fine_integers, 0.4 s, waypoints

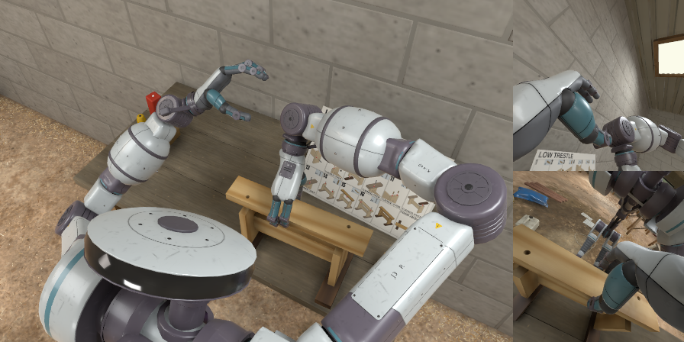R 536 14 237, 0 -1 -100, -100 -5 0, 65, tips 22 15 153, 30 100 155, 6 100 155. L 656 191 473, -1 -100 1, -71 0 -71, 90, tips 21 -3 153, 29 -113 155, 6 -113 155. Base. Camera -73 -300 1222, 53 36 -77, 51 -86 -4
53617,1415,23741,22659,-21615,145,6464,2171,1476,15329,2977,9957,15452,554,10004,15474,65576,19117,47304,7221,-17532,17587,9024,2115,-254,15313,2947,-11307,15470,555,-11330,15465,0,0,0

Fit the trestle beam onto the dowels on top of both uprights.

53481,1476,23273,22682,-21574,229,4982,2671,6879,13727,2932,6404,14636,624,7987,14975,65540,19142,47321,7217,-17530,17593,8975,2191,-225,15338,2949,-11288,15471,627,-11373,15465,0,-1,0
